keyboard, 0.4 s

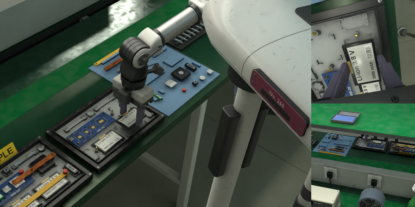R 4 993 1050, 0 100 1, 78 1 -63, 49. Base. Camera 1040, 5 67 74, 100 -7 0

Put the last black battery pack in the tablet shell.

> f19 w1 x7
